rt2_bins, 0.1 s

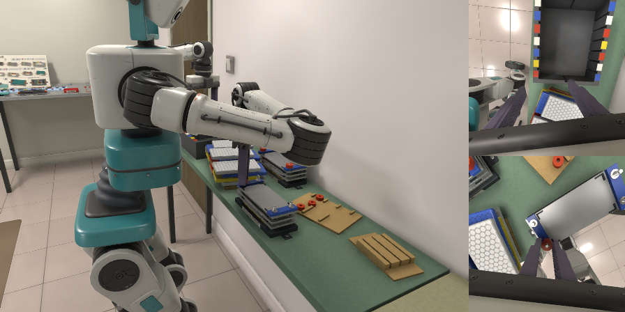R 320 -72 85, 0 -1 -100, -54 -84 1, 24. L 300 335 177, 0 0 -100, 94 35 0, 91. Base. Camera 2 -863 500, 32 87 -37, 94 -33 2

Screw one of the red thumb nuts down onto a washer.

0 128 128 128 128 128 90 187 128 128 128 128 128 128 74 128 128 128
